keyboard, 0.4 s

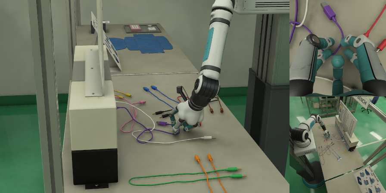R 139 698 1529, -30 83 48, 85 46 -26, 30, tips 0 -25 147, 23 -8 147, 14 18 147, 13 -17 93, -20 -7 147. Base. Camera 716, 0 35 94, 100 0 0

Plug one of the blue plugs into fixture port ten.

> d3 r18 s7 x1 middle -7 -13 -5 little 14 0 -5
